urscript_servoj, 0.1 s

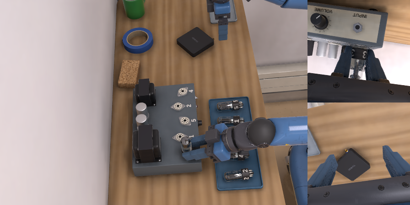R joints 10 15 99 0 -114 -10, 509 -289 117, 0 0 -100, 0 100 0, 94. L joints -2 3 86 12 -27 -13, 651 170 81, 88 -13 -46, 15 99 0, 31. Torso joints 723. Camera 635 886 1217, 8 -62 -78, -99 2 -11
servoj([0.1702, 0.2582, 1.7310, -0.0001, -1.9892, -0.1713]) # right
rq_move(0) # right
servoj([-0.0436, 0.0571, 1.4988, 0.2073, -0.4770, -0.2309]) # left
rq_move(172) # left
set_torso([0.723])

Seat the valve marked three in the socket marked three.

servoj([0.1717, 0.2563, 1.7315, 0.0005, -1.9873, -0.1722]) # right
servoj([-0.0444, 0.0560, 1.5012, 0.2103, -0.4743, -0.2325]) # left
rq_move(199) # left
